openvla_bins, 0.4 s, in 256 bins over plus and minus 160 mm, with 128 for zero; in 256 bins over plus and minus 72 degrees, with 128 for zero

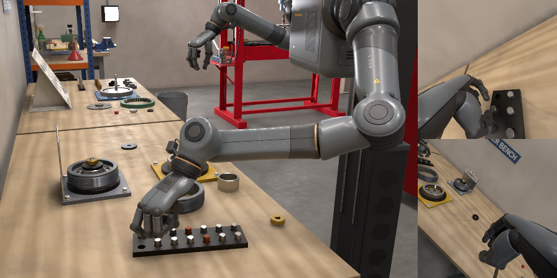R -32 -279 1631, -1 95 31, -89 14 -44, 17, tips 17 30 124, 25 63 125, 6 63 125, -13 40 67. L -103 199 875, 0 95 30, 71 -21 68, 9, tips 17 -29 108, 26 -64 109, 6 -44 74, -13 -40 67. Camera 492, 0 -95 -30

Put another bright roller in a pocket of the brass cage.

128 128 128 128 128 128 44 128 128 128 128 128 128 128 128 128 128 128 128 127 140 132 128 128 128 23 128 128 128 128 128 128 128 128 128 128 128 128
